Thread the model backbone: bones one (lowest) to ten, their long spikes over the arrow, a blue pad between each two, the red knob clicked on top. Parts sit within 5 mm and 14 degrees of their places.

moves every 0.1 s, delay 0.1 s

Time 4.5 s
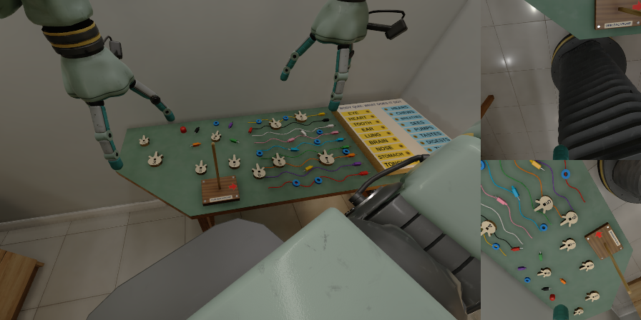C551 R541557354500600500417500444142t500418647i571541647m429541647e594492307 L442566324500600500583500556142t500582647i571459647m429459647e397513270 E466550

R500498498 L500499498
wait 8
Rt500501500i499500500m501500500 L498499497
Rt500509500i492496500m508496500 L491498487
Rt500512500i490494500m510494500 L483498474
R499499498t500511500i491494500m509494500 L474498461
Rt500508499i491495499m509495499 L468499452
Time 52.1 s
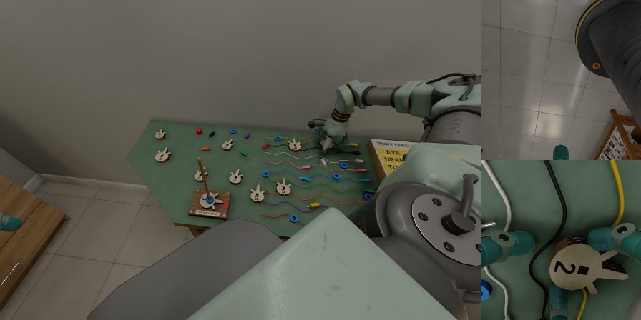C551 R584645390500600500554500584054t500467639i532516640m467516640e604555330 L401565266500600500583500556142t500582647i571459647m429459647e364519207 E466550

R470451489500514500500
R462452485500516500500
R456455483500517499500
R453460482499517499500
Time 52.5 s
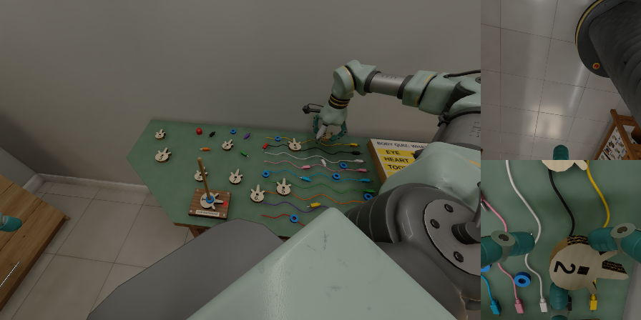C551 R571627386500600500570500572054t500467639i532516640m467516640e607553327 L401565266500600500583500556142t500582647i571459647m429459647e364519207 E466550

R451463481499517500500
R450465480500518500500
R448466478500518500500
R448468477500518500500e480485518
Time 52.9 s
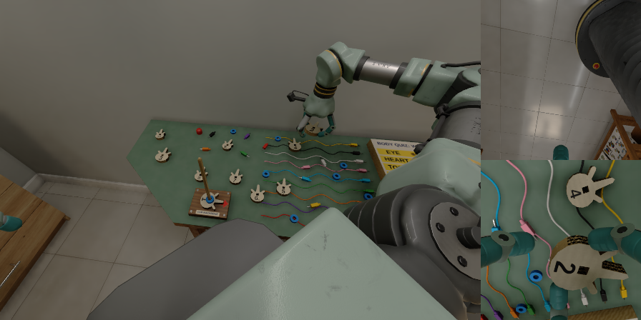C551 R556616380501600500582499557054t500467639i532516640m467516640e605551329 L401565266500600500583500556142t500582647i571459647m429459647e364519207 E466550

R447470476499517500500
R448471475499517500500
R447472474499517500500
R448473473500518500500
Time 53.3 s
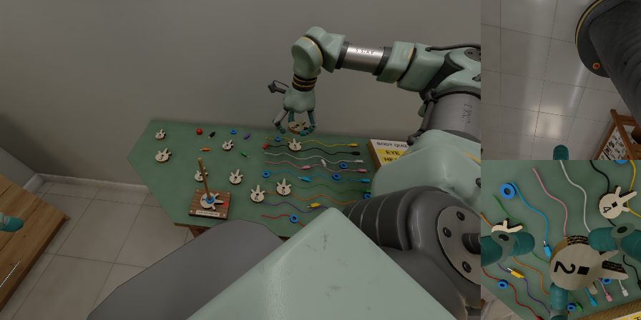C551 R534604370501600500594499535054t500467639i532516640m467516640e596545337 L401566266500600500583500556142t500582647i571459647m429459647e364519207 E466550

R448474472500518500500
R448476471500518500500e464482521
R448476469499517500500
R448477468499517500500
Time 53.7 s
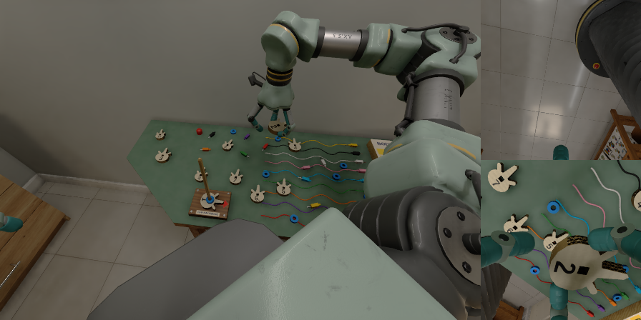C551 R515595360502600499599499514054t500467639i532516640m467516640e583538345 L401565266500600500583500556142t500582647i571459647m429459647e364519207 E466550

R449477467500517500500
R450479466500518500500
R451479465500518500500
R452480462499518500500
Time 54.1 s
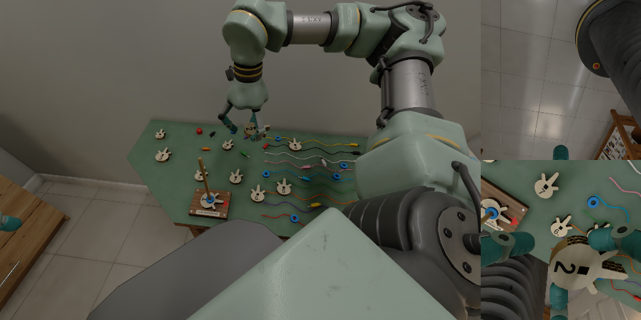C551 R497588349502600499600498492054t500467639i532516640m467516640e566533351 L401565266500600500583500556142t500582647i571459647m429459647e364518207 E466550

R452481461500517500500
R454482458500517500500
R457483457500517500500
R464485460500516501500
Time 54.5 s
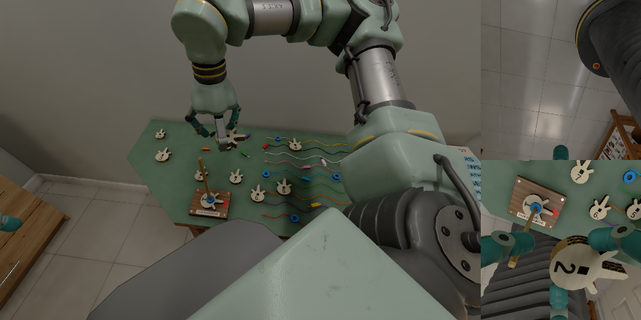C551 R480581334502600499596498471054t500467639i532516640m467516640e546528354 L401565265500600500583500556142t500582647i571459647m429459647e364518207 E466550

R472488466500513501500
R484493478499508500500
R494497489499504500500
hold
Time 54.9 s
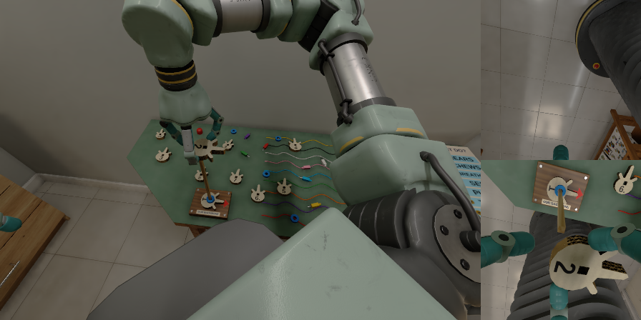C551 R472578325502600499591497459054t500467639i532516640m467516640e535527354 L401565265500600500583500556142t500582647i571459647m429459647e365518207 E466550

R501499500
hold
hold
hold
hold
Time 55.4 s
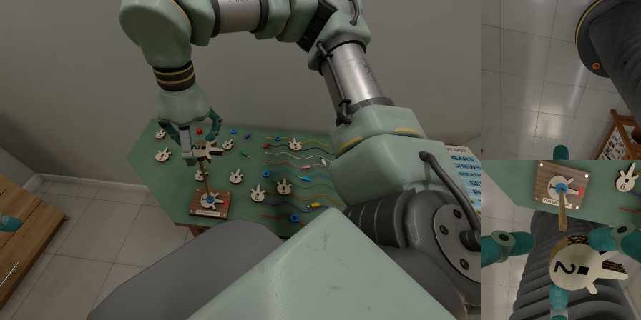C551 R472579325502600498591498459054t500467639i532516640m467516640e535527354 L401565265500600500583500556142t500582647i571459647m429459647e364518207 E466550

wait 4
R493503506500500499500
R485508512499499498500
R486511511
R493511505
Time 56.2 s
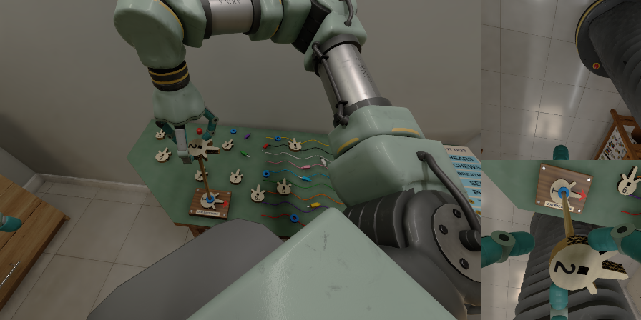C551 R468581328504600497591495460054t500467639i532516640m467516640e531528354 L401565265500600500583500556142t500582647i571459647m429459647e364518207 E466550

R499511501501500500500
R501512499
R502511499
R502509499500500500500
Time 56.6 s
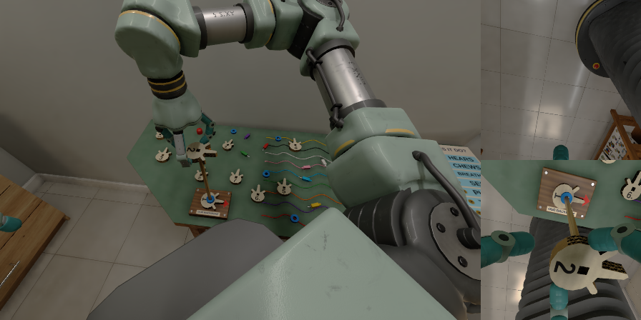C551 R468586329504600498591495460054t500467639i532516640m467516640e531531355 L401565265500600500583500556142t500582647i571459647m429459647e364518207 E466550

R501506500
R501505499
R501505499
R501505499
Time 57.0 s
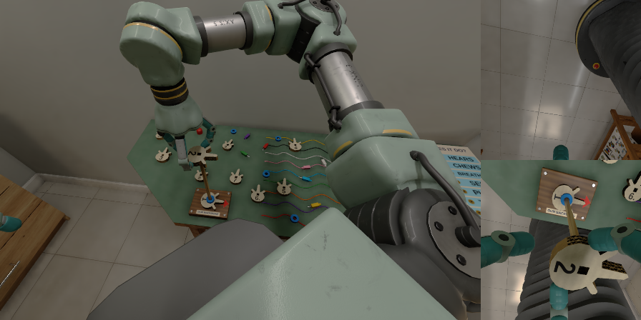C551 R468588329504600498591495460054t500467639i532516640m467516640e531532355 L401565265500600500583500556142t500582647i571459647m429459647e364518207 E466550

R501506500
R501507499
R501510499499500497500
R501514499497500494500
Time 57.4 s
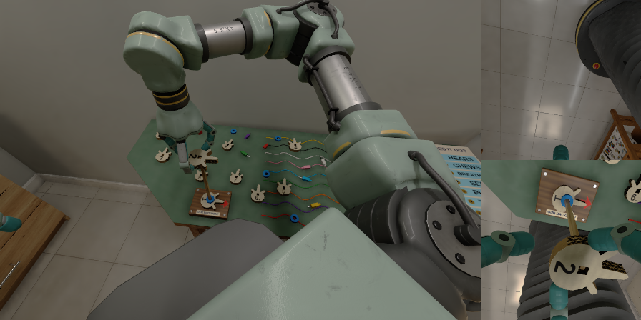C551 R468591329505600498591495460054t500467639i532516640m467516640e530534356 L401565265500600500583500556142t500582647i571459647m429459647e364518207 E466550

R500520500495500488500
R500524500493500484500
R499527500491500481500i495500498
R500530500491500481500
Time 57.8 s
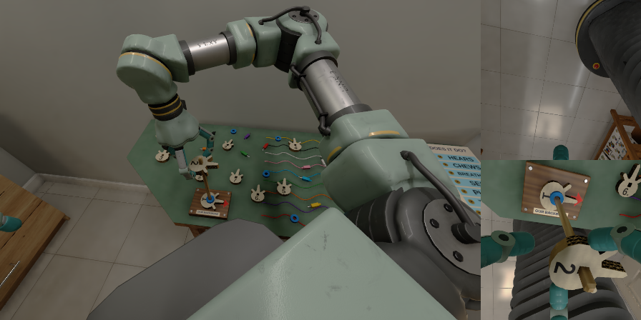C551 R468599329523597489588475461054t500467639i532516640m467516640e522537355 L401565265500600500583500556142t500582647i571459647m429459647e364518207 E466550

R500539499494500487500
R501548499
R502554499
R502556500
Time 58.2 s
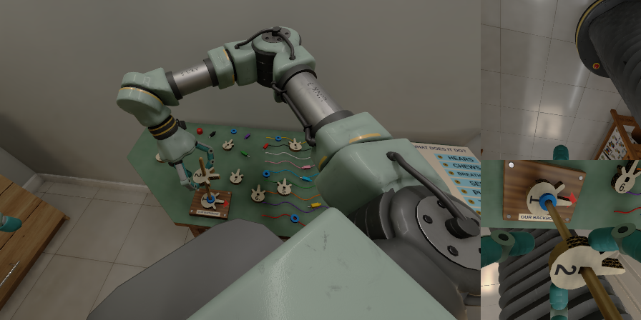C551 R468616328534593484585462462054t500467639i532516639m468516640e515547354 L401565265500600500583500556142t500582647i571459647m429459647e365518207 E466550

R502556500
R501554499
R501541499
R501527500
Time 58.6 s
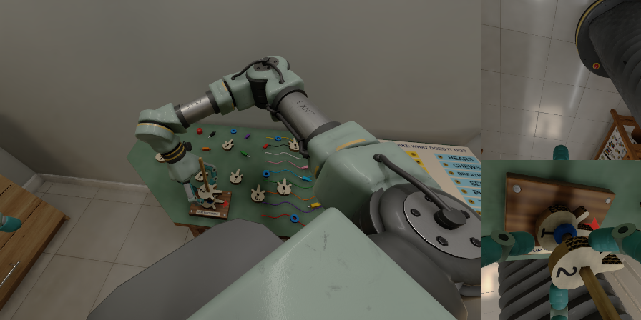C551 R468635328534593484585462463054t500467639i532516639m468516640e514560354 L401565265500600500583500556142t500582647i571459647m429459647e364518207 E466550

R501512500t500498502i497501502m503501501
Rt500494504i502504505m498504504
Rt500491506i506506507m495505506
Rt500493505i506505506m494505505
